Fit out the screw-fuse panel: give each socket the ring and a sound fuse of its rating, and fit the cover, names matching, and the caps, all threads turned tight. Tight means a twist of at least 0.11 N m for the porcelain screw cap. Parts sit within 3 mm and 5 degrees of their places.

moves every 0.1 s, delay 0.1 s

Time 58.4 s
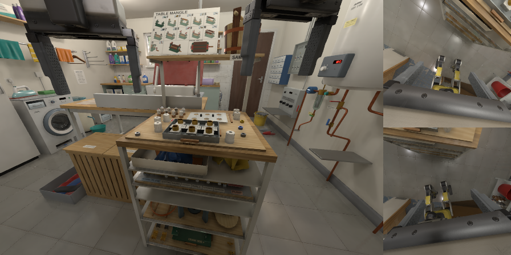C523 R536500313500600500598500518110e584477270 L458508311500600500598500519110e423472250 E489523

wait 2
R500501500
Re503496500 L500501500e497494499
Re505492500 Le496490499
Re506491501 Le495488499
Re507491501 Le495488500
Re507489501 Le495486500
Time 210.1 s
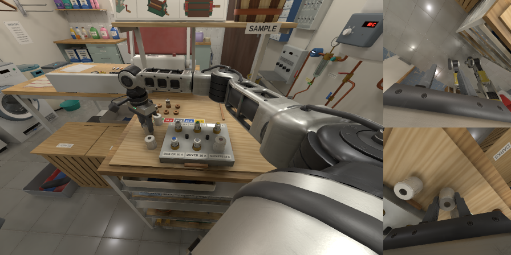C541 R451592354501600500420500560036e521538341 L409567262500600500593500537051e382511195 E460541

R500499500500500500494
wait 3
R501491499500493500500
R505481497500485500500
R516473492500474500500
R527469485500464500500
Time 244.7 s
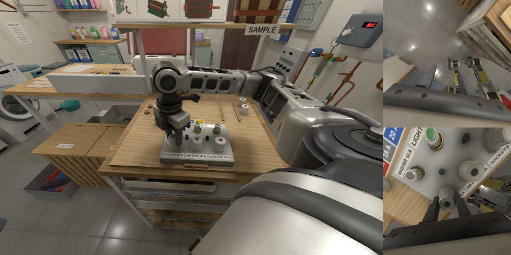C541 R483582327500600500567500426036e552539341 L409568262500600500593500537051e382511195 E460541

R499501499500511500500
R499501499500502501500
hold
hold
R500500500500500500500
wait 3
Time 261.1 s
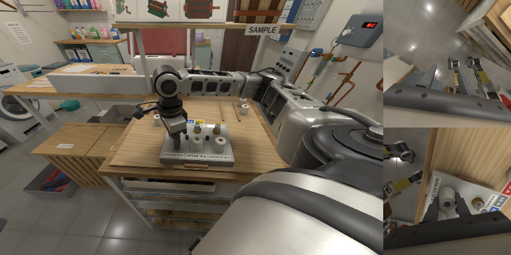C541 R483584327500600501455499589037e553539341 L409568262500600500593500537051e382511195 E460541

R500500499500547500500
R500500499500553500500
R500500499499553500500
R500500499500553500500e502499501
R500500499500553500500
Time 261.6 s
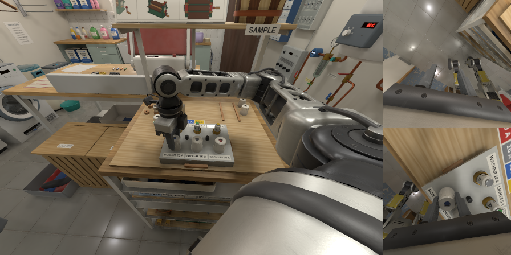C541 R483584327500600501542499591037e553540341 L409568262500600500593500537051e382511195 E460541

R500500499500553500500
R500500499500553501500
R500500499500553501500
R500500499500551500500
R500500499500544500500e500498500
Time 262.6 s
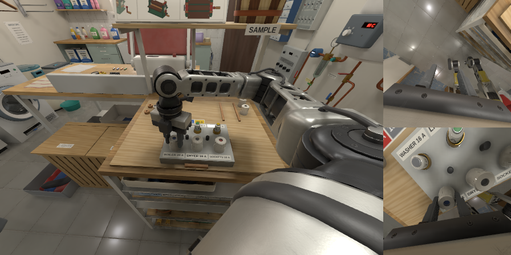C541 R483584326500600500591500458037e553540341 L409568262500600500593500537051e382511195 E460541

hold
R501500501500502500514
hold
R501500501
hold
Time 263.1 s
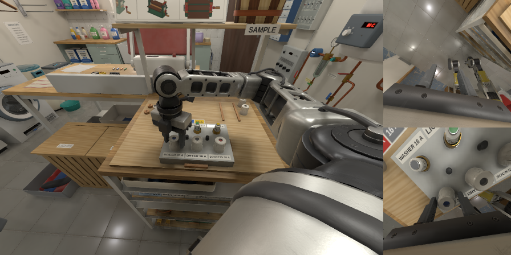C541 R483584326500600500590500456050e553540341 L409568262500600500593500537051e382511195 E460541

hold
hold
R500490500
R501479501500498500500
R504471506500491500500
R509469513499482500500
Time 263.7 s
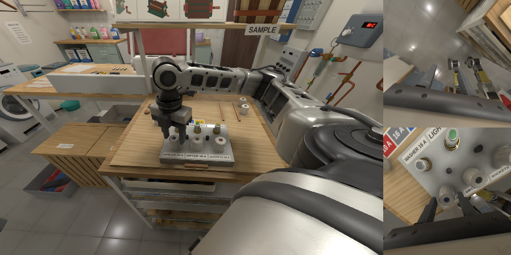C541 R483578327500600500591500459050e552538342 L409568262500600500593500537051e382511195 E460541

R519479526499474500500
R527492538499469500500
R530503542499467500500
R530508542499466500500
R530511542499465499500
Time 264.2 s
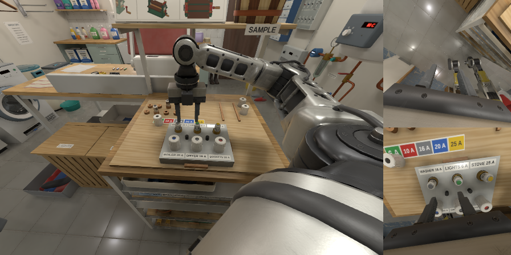C541 R496572345500600498599500511050e564535339 L409568262500600500593500537051e382511195 E460541

R530512543500465499500
R530513542500465499500
R531512541500465499500e511497495
R533511540499465499500
R534509540500465499500
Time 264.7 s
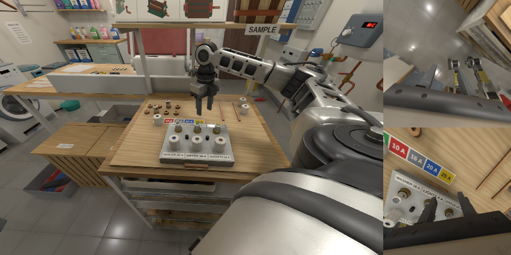C541 R511578366503600497576500565050e573535335 L409568262500600500593500537051e382511195 E460541

R537508538500465499500
R539507536500465499500
R541505533500465499500
R543503531500465499500
R544501530501466499500
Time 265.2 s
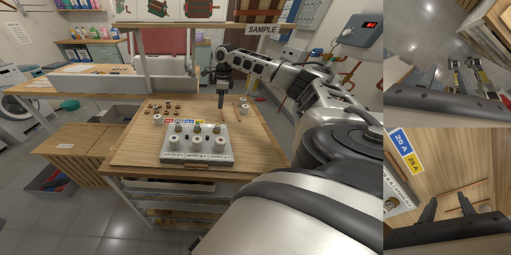C541 R535582388506600499513500599050e576535333 L409568262500600500593500537051e382511195 E460541

R544501529501466499500
R545501528501465498500
R544500528501465498500
R541500526501467499500
R536501523501472499500
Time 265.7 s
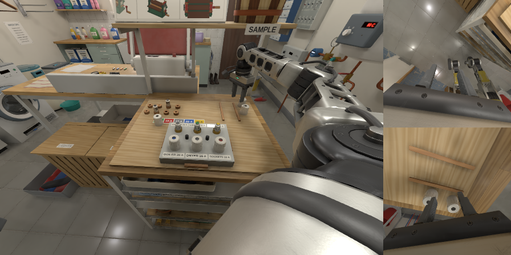C541 R558582402507600503456500590050e577534333 L409568262500600500593500537051e382511195 E460541

R522503515501483499500
R509506507501493500500
hold
R499502501
hold
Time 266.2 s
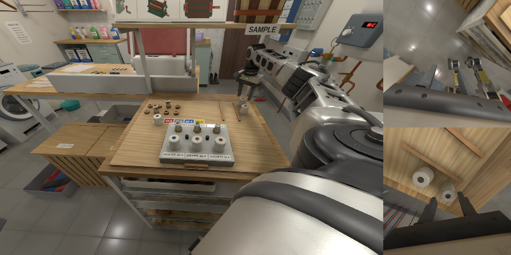C541 R569584409506600506433500574050e574535334 L409568262500600500593500537051e382511195 E460541

R499500500
hold
hold
R499506501
R499513501500500499500e499500501
R499517501
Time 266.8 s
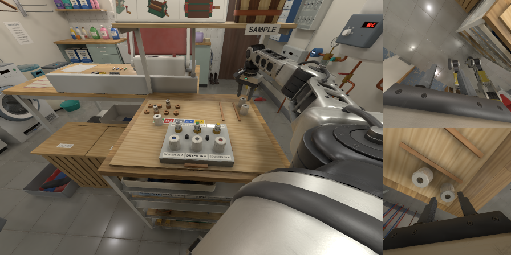C541 R569584409506600506433499575050e573535334 L409568262500600500593500537051e382511195 E460541

R500516501
R500511500
R500505500
hold
hold
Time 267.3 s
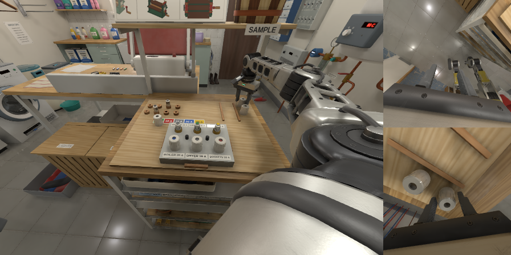C541 R568592410507600506433500575050e573536335 L409568262500600500593500537051e382511195 E460541

R499500500500500500480
hold
R500500500
hold
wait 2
R500492500
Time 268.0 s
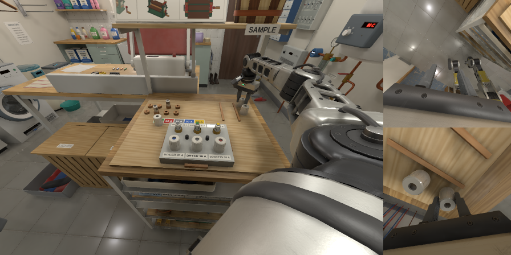C541 R568592410507600506433500574036e573536335 L409568262500600500593500537051e382511195 E460541

R498484499500498500500
R485485495500490500500
R471490491500482500500
R460495486500476500500
R455498483500473500500
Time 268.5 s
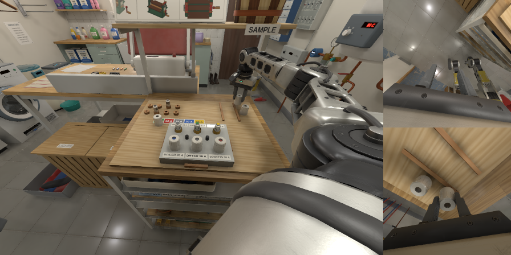C541 R561587408506600507423500564036e575535333 L409568262500600500593500537051e382511195 E460541

R454497478499472500500
R456494473499472500500
R461490469500472501500
R465487465499472501500
R468486462499472500500
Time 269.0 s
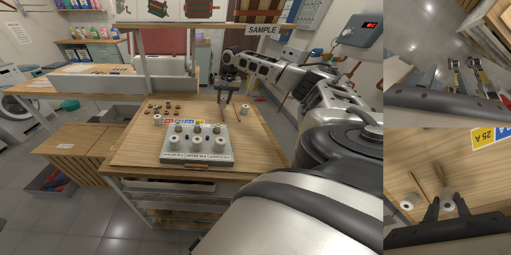C541 R537583394502599510401500515036e579535331 L409568262500600500593500537051e382511195 E460541

R469484462500471500500
R471483461499471500500
R472483460499472500500
R472483460499472501500e500495501
R472483460499472500500e496495504
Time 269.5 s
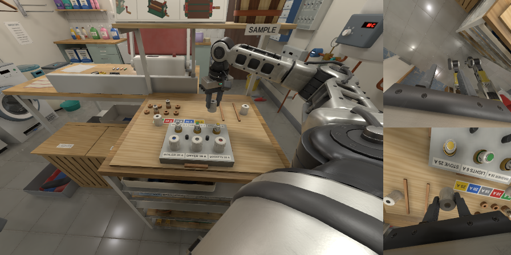C541 R519574370497600509410501456036e582534329 L409568262500600500593500537051e382511195 E460541

R471483460500472500500e493496507
R472486461500472500500
R478496468499476500500
R484506476499483500500
R491510487499491500500
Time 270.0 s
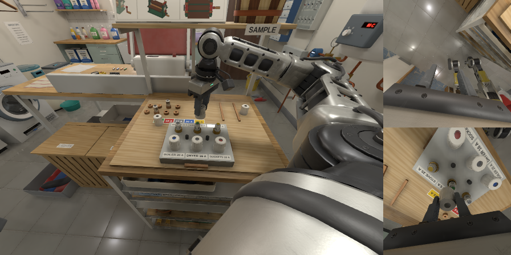C541 R505568351493600506442501419036e578532332 L409568262500600500593500537051e382511195 E460541

R496509496
R499506500
R500503500500500501500
hold
hold
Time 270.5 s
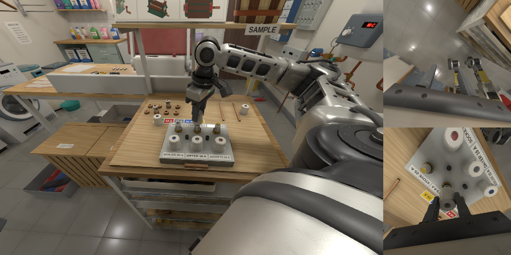C541 R504572348492600505446500416036e577533332 L409568262500600500593500537051e382511195 E460541

hold
R500507501
R501514500
R501519500
R500519500
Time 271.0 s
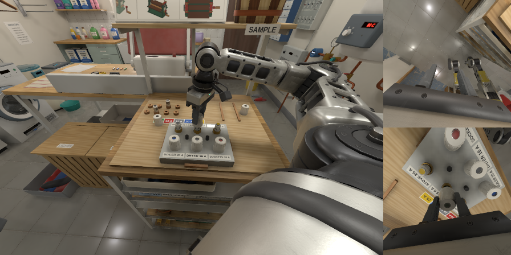C541 R504576348492600505446500416036e578533332 L409568262500600500593500537051e382511195 E460541

R500513500
R500506500
hold
hold
R500502500500525500500
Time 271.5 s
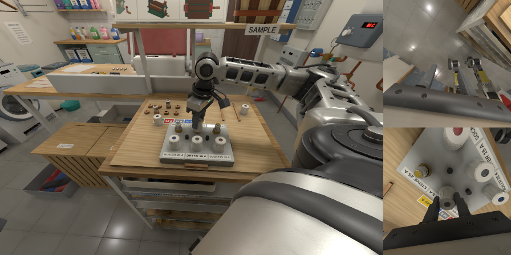C541 R504581348492600505446500416035e578535332 L409568262500600500593500537051e382511195 E460541

R500502500500550499500
R500502500500558499500
R500502500500558500500
R501502500500559500500e491499505
R500502500500559500500
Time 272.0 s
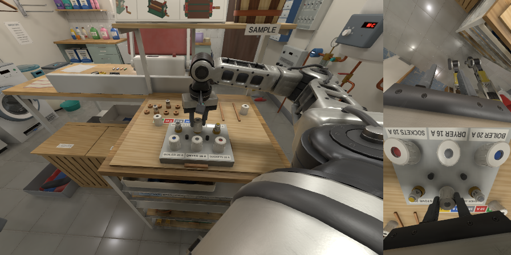C541 R504581348499600509400500492035e576536333 L409568262500600500593500537051e382511195 E460541

R500502500500559500500
R500502500500559500500
R500502500500559500500
R500502500500555500500
R500502500500534500500
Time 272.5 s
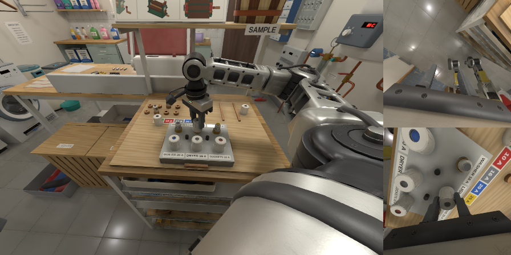C541 R504581348508600505448500586035e570536336 L409568262500600500593500537051e382511195 E460541

R500502500500512500500
hold
hold
R500500500
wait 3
R500500500500500500513
hold
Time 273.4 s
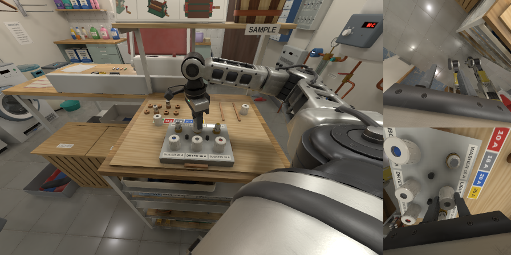C541 R504581348509600503466500594035e569537336 L409568262500600500593500537051e382511195 E460541

hold
hold
R500500500500499500500
R500501500499483501500
R500502500499461501500
R500502500499450501500
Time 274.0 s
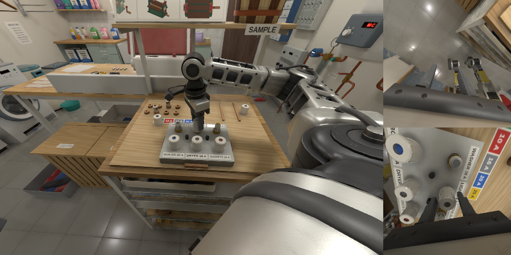C541 R504581348508600503456500590048e570537336 L409568262500600500593500537051e382511195 E460541

R500501500498448502500
R500500501498448501500
R500500500498448501500
R500501500498448500500
R500501500498448500500
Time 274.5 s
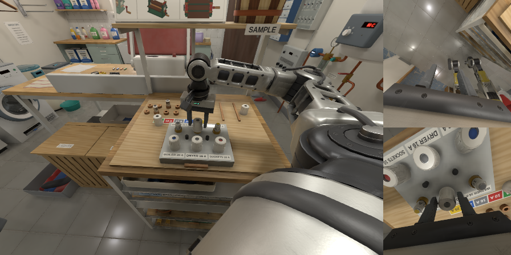C541 R504582348501600505401500514048e574537334 L409568262500600500593500537051e382511195 E460541

R500500500498448500500e502497499
R500500500498448499500
R500500500499448499500
R500501500499450499482
R500501500499466499500
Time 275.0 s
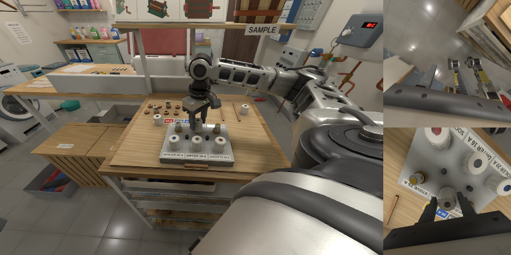C541 R504582348499600501435500424048e574537334 L409568262500600500593500537051e382511195 E460541

hold
R500500500500498500500
R500500500500501499500
R500500500500520499500
R500500500500544500500
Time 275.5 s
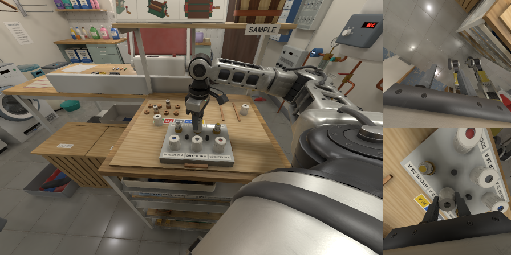C541 R504582348500600500460500408036e574537334 L409568262500600500593500537051e382511195 E460541

R500500500500555500500e501497500
R500500500500557500500
R500500500500558500500
R500500500500558500500
R500500500500558500500
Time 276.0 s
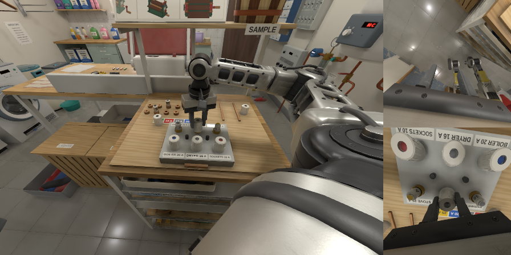C541 R504582348500600500402500483036e574536334 L409568262500600500593500537051e382511195 E460541

R500500500500558500500
R500500500500558500500
R500500500500558500500e501496500
R500500500500558500500
R501500500500558500500
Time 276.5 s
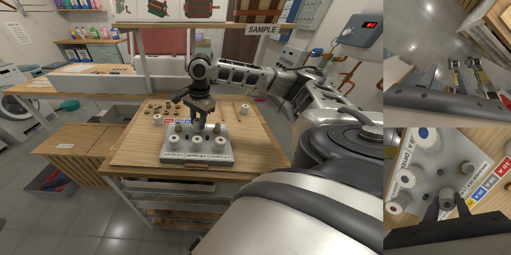C541 R504582348500600500432500573036e574536334 L409568262500600500593500537051e382511195 E460541

R501500500500557500500
R500500500500557500500
R500500500500558500500
R500500500500558500500
R501500500500558500500
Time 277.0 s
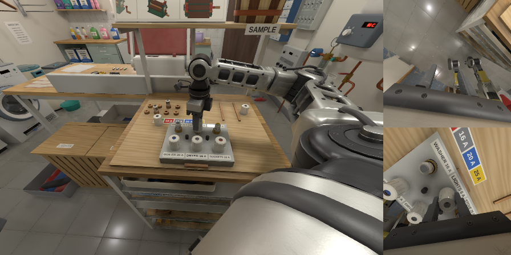C541 R504582348500600500545500589036e574537334 L409568262500600500593500537051e382511195 E460541

R501500500500558500500
R501500500500558500500e500497500
R500500500500558500500
R500500500500558500500
R500500500500558500500
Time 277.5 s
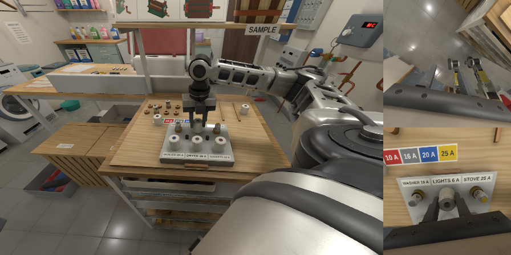C541 R504583348500600500600500500036e574537334 L409568262500600500593500537051e382511195 E460541

R500500500500558500500
R500500500500558500500
R500500500500558500500
R500500500500556500500e501497500
R500500500500538500500
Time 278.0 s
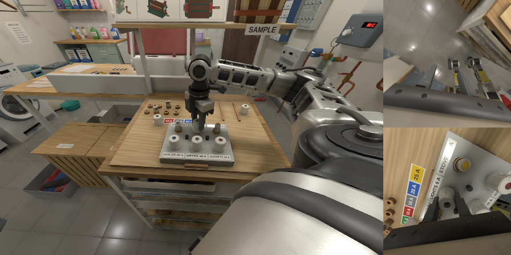C541 R504583348500600500544500410036e574538334 L409568262500600500593500537051e382511195 E460541

R500500500500515500500
hold
hold
R500500500500500500512
hold
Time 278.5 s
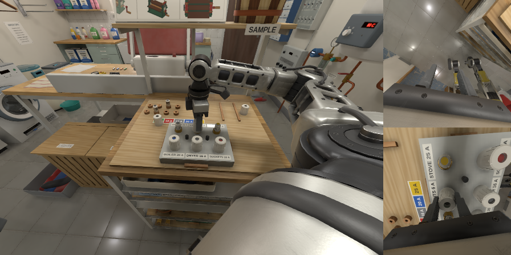C541 R504583348500600500511500401036e574537334 L409568262500600500593500537051e382511195 E460541

hold
hold
R500500500500490500500
R500500500500468500500
R500500500500450500500
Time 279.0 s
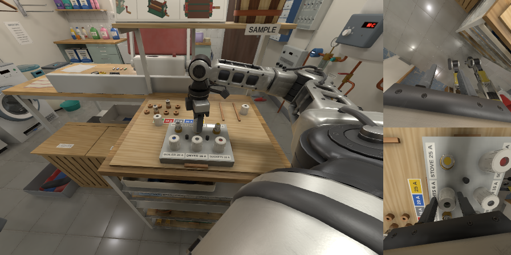C541 R504583348500600500524500403048e574537334 L409568262500600500593500537051e382511195 E460541

R500500500500443500500
R500500500500442500500
R500500500500442500500
R500500500500442500500
R500500500500442500500e501496500
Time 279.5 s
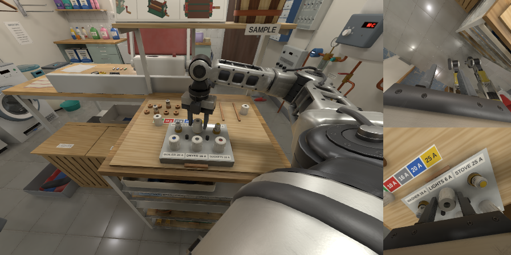C541 R504583348500600500594500465048e574537334 L409568262500600500593500537051e382511195 E460541

R500500500500442500500
R500499500500442500500
R500500500500442500500
R500500500500442500500
R500500500500442500500
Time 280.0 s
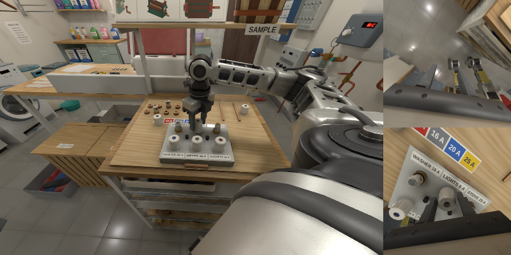C541 R504583348499600500565501576048e574537334 L409568262500600500593500537051e382511195 E460541

R500500500500442500500
R500500500500442500500
R500500500500442500500e501498500
R500500500501442500500
R500499500501442500500
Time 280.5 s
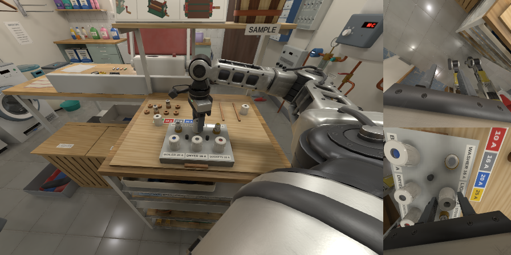C541 R504583348500600499460501592048e574537334 L409568262500600500593500537051e382511195 E460541

R500500500500442500500
R500500500500442500500
R500500500500442500500
R500500500500442500500e501498500
R500500500500442500500
